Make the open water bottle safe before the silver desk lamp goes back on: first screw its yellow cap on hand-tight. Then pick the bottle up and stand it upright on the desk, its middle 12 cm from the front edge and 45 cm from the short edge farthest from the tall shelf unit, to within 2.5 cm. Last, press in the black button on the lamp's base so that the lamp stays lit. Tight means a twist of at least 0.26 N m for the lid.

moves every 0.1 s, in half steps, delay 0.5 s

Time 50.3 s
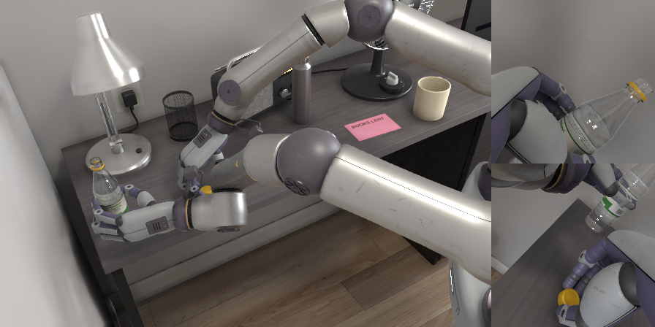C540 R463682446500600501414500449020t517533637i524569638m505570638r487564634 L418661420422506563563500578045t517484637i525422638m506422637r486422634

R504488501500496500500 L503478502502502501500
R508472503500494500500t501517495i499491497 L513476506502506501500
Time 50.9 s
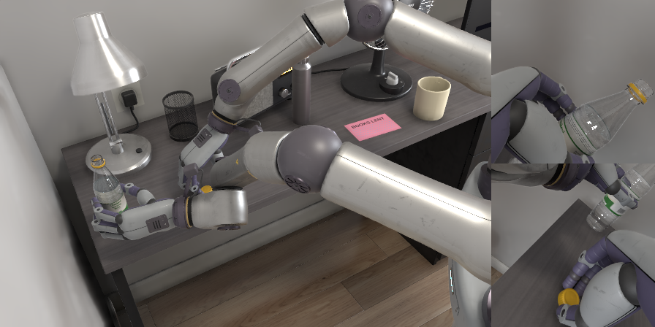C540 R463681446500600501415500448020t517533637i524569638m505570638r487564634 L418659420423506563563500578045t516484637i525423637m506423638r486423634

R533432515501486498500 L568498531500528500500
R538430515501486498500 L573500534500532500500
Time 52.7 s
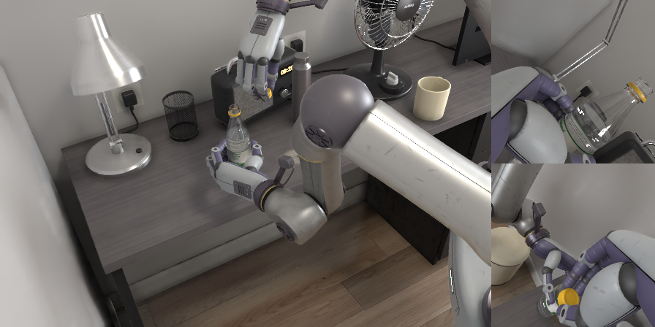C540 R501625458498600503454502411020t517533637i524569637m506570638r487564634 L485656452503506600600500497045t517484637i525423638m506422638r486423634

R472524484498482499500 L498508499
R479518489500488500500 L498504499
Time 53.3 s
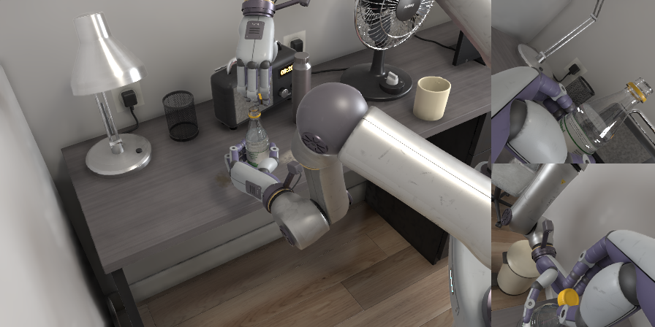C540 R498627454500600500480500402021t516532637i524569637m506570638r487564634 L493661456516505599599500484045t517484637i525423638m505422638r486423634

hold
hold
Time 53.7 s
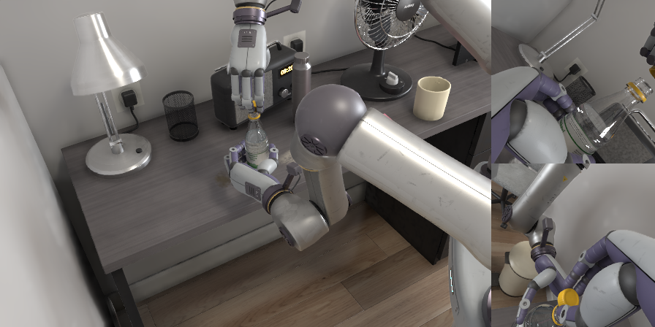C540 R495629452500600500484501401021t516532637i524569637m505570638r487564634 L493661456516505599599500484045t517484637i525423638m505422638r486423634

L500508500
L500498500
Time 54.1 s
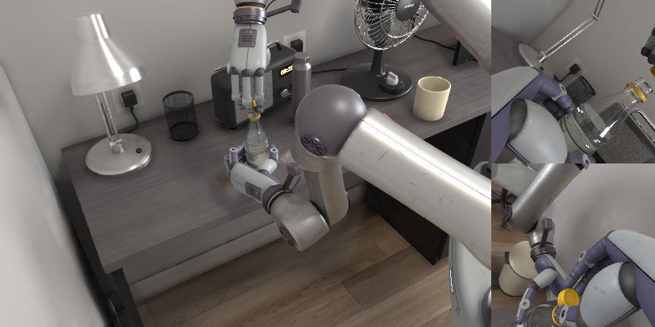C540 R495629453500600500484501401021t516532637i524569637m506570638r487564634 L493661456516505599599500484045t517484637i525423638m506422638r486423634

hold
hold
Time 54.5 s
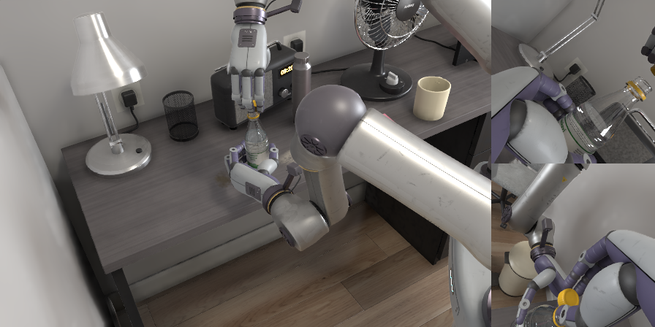C540 R495629453500600500484501401021t516532637i524569637m506570638r487564634 L493661456516505599599500484045t518484637i525422638m506423638r486423634

R497502505
R496504507
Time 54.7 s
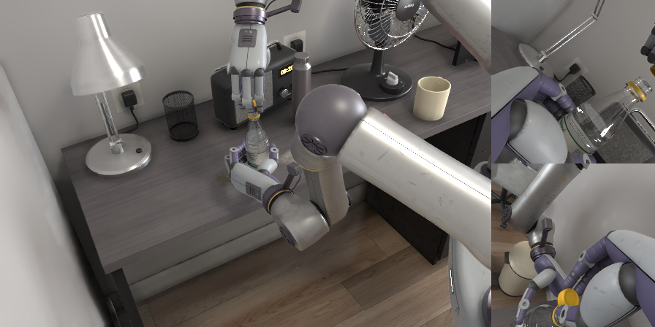C540 R495629453500600500484501401021t516532637i524569637m506570638r487564634 L493661456516505599599500484045t518484637i525422638m506423638r486423634

R495506508
R495506508
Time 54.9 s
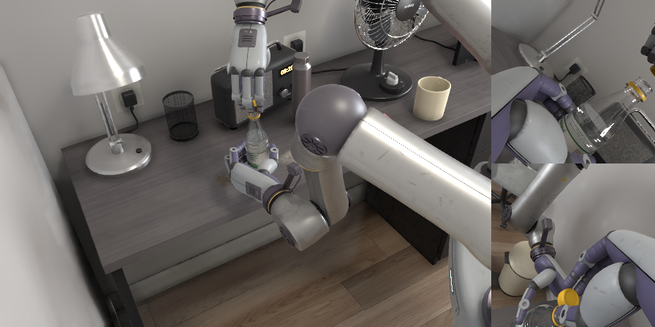C540 R495629453500600500484501401021t516532637i524569637m505570638r487564634 L493661456516505599599500484045t517484637i525422638m506423638r486423634

R495506508
R496504507 L501500498
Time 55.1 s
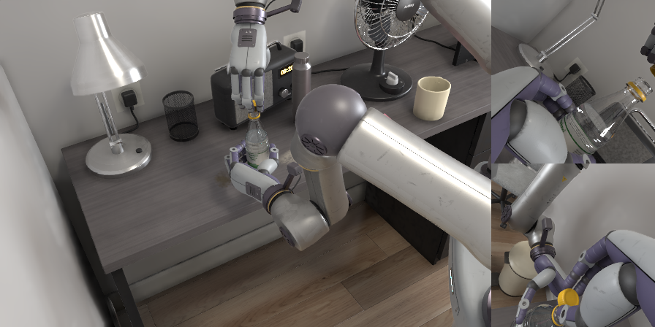C540 R495629453500600500484501401021t516532637i524569637m506570638r487564634 L493661456516505599599500484045t517484637i525422638m505423638r486423634

R497504505
R499506502
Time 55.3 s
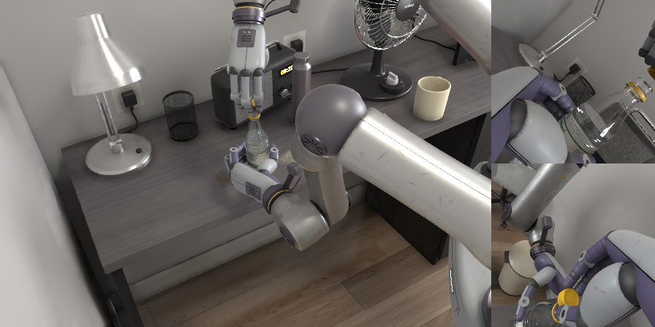C540 R494629454500600500484500401021t516532637i524569637m505570638r487564634 L493661456516505599599500484045t517484637i525422638m506423638r486423634

R500508500
R500508500
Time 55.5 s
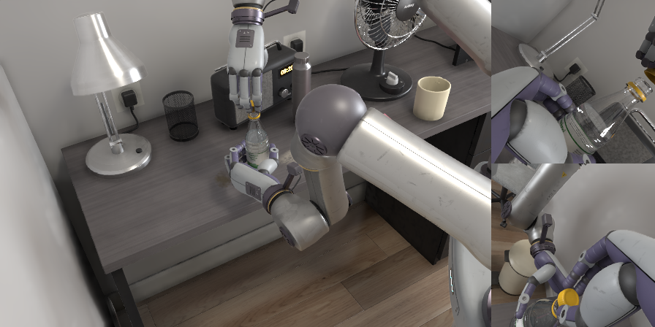C540 R494630455500600500484500401021t516532637i524569637m505570638r487564634 L493661456516505599599500484045t517484637i525423638m505423638r486423634

R500508500
R500508500
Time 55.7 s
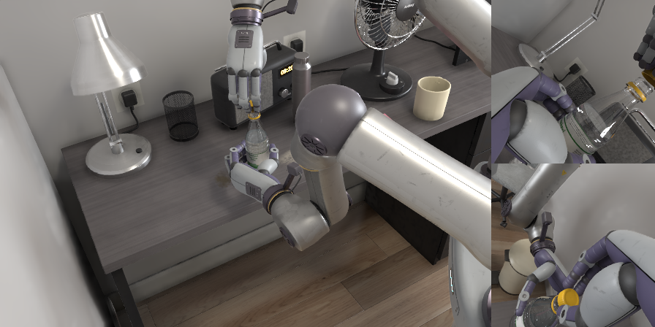C540 R493630455500600500484500401021t516532637i524569637m506570638r487564634 L493661456516505599599500484045t517484637i525423638m506422638r486423634

R500500500t501514496m500492496 Lt500480497
Rt501516496i500493498m500492496
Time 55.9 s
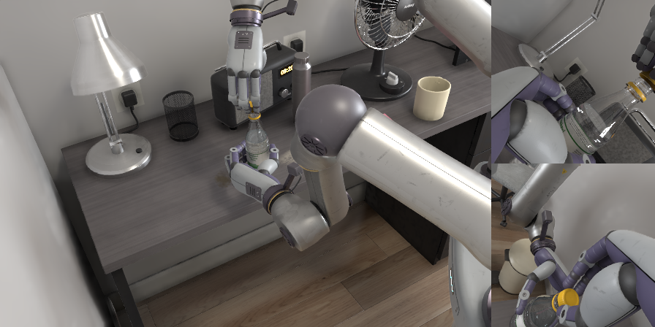C540 R493631455500600500484501401021t516532637i524569637m505570638r487564634 L493661456516505599599500484045t517484637i525423638m506422638r486423634

R500500500
hold
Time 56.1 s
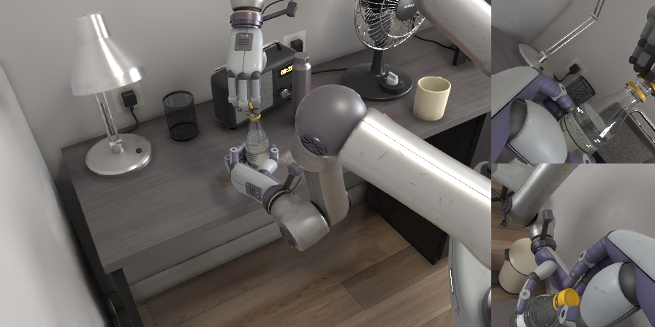C540 R493632455500600500484501401021t516532637i524569637m505570638r487564634 L493661456516505599599500484045t517484637i525423638m505422638r486423634

hold
hold
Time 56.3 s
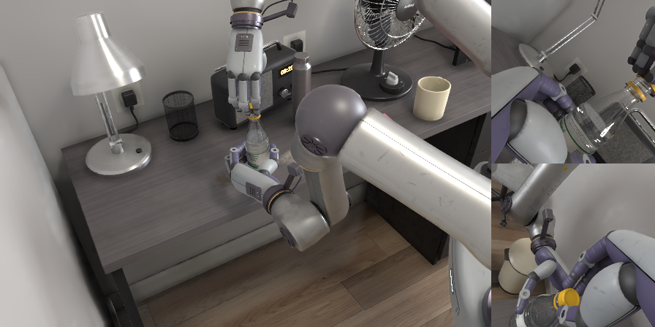C540 R493632455500600500484500401021t516532637i524568637m505569638r487564634 L493661456516505599599500484045t517484637i525422638m506422638r486423634

Rt501513496i500494498m500492497
hold
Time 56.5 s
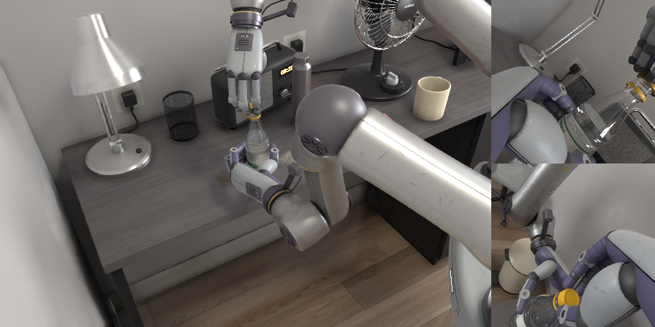C540 R493632455500600500484500401020t516532637i524568637m505570637r487564634 L493661456516505599599500484045t517484637i525423638m506422638r486423634

R502498501
hold
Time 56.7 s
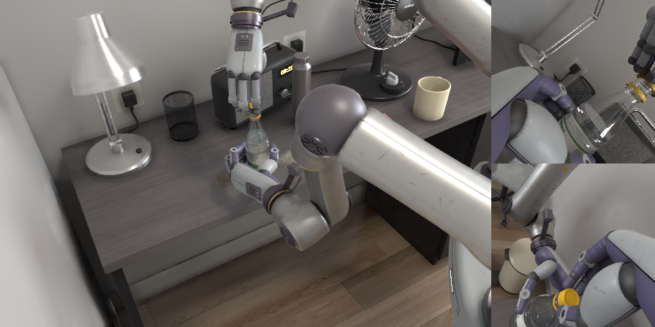C540 R493632455500600500484501401020t516532637i524568637m506570637r487564634 L493661456516505599599500484045t517484637i525423638m506422638r486423634

R503500499
R501504498
R500508500
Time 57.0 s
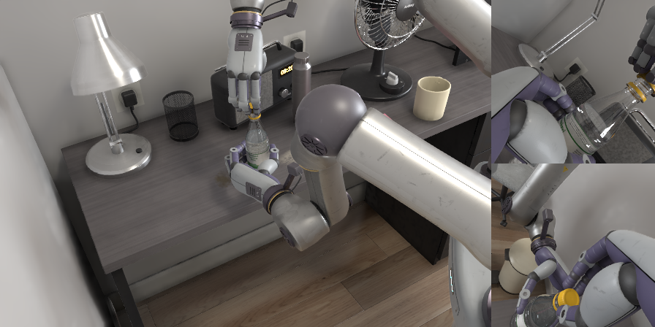C540 R493632455500600501484501401021t516532637i524568637m505570637r487564634 L493661456516505599599500484045t517484637i525423638m505422638r486423634

R500510500
R500498500t500516496i500493498
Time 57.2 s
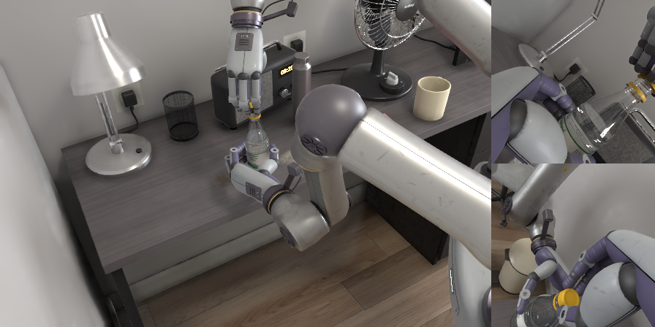C540 R493632455500600501484501401021t516532637i524568637m505569637r487564634 L493661456516505599599500484045t517484637i525423638m506422638r486423634

Rt500518496
Rm500492497
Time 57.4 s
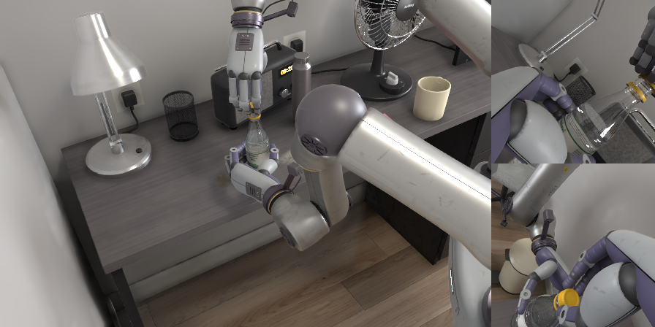C540 R494632455500600501484501401021t516532637i524568637m506569637r487564634 L493661456516505599599500484045t517484637i525423638m505422638r486423634

Rt501517496
Ri499492498
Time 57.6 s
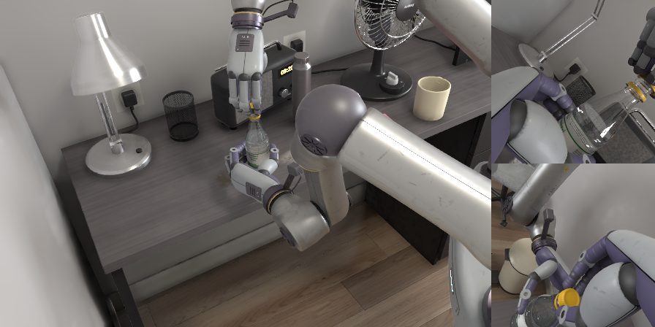C540 R494632455500600500484500401021t517532637i524568637m505569637r487564634 L493661456516505599599500484045t517484637i525423638m506422638r486423634

hold
Rt500514496i500494498m500492497
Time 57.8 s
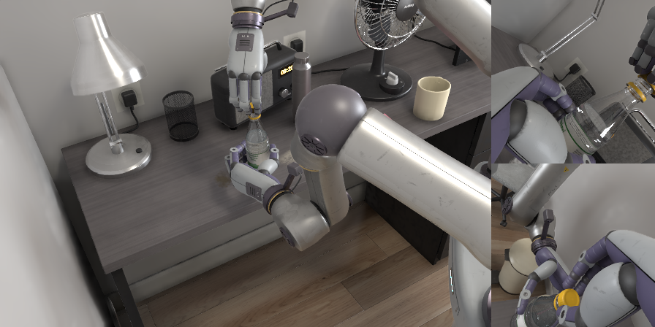C540 R494632455500600500484500401020t516532637i524568637m505569637r487564634 L493661456516505599599500484045t517484637i525423638m505422638r486423634

hold
R502498501
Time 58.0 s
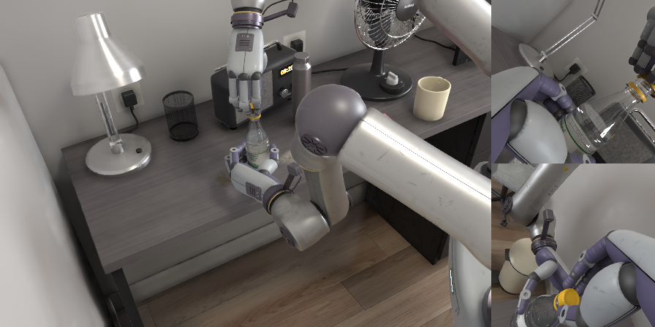C540 R494632455500600500484500401020t516532637i524568637m506570638r487564634 L493661456516505599599500484045t517484637i525423638m505422638r486423634

Rt501514496
R500500500
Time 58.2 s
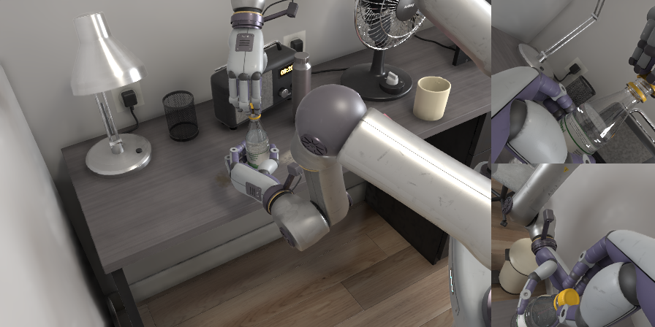C540 R494632455500600500484501401020t516532637i524568637m506570638r487564634 L493661456516505599599500484045t517484637i525423638m506422638r486423634

R500506500
R500510500
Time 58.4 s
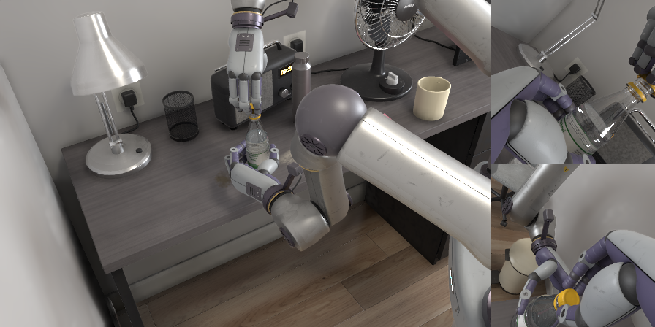C540 R494632455500600501484501401021t516532637i524568637m506570638r487564634 L493661456516505599599500484045t517484637i525423638m506422638r486423634

R500510500
R500510500
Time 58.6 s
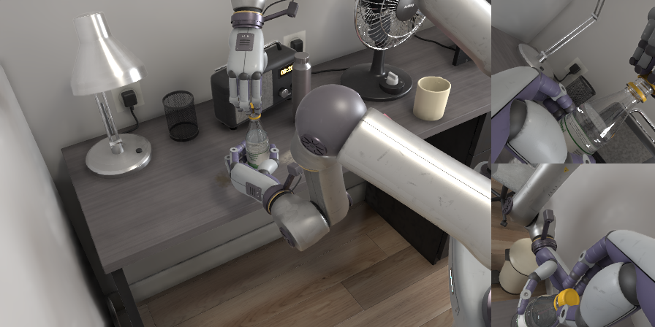C540 R494632455500600501484501401021t516532637i524568637m505570638r487564634 L493661456516505599599500484045t517484637i525423638m505422638r486423634

R500510500
R500500500t500515496i500493498
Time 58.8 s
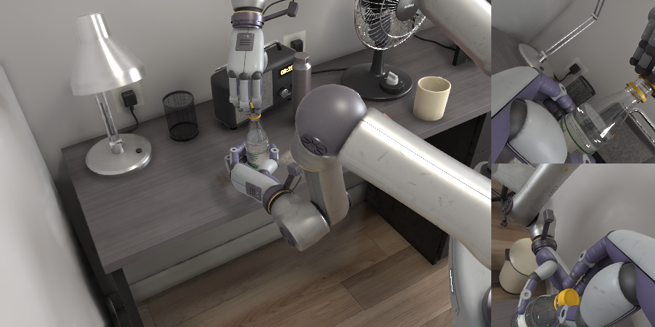C540 R494632455500600501484501401021t516532637i524568637m506570638r487564634 L493661456516505599599500484045t517484637i525423638m506422638r486423634

Rt500516496m500491497
hold
